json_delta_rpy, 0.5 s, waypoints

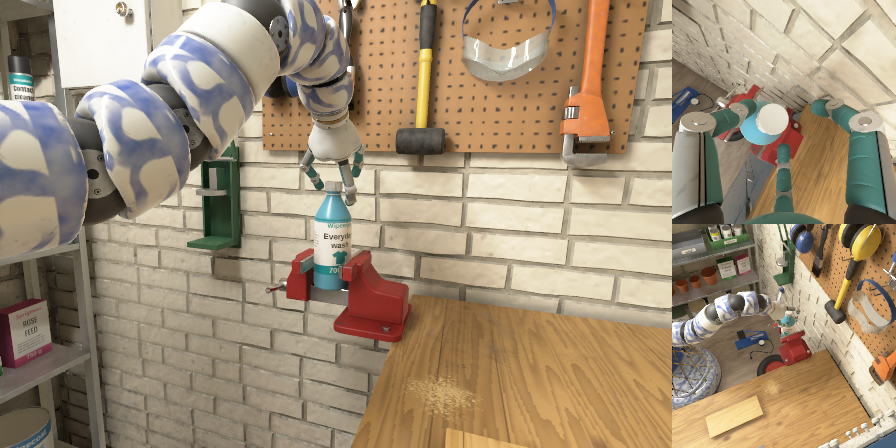R 874 247 1130, 41 53 -74, 79 -62 0, 70, tips 0 -43 147, 37 22 146, -37 21 147. Camera 559 -383 1171, 43 89 -17, 90 -43 2

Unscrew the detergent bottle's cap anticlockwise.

{"arm": {"position": {"x": -8.8, "y": -3.3, "z": -1.0}, "rotation": {"roll": -0.1, "pitch": -0.2, "yaw": -35.9}, "thumb": {"thumb_x": 0.0, "thumb_y": 0.7, "thumb_z": 0.0}, "index": {"index_x": 0.3, "index_y": 0.2, "index_z": 0.0}, "middle": {"middle_x": -0.4, "middle_y": 0.3, "middle_z": 0.1}}}
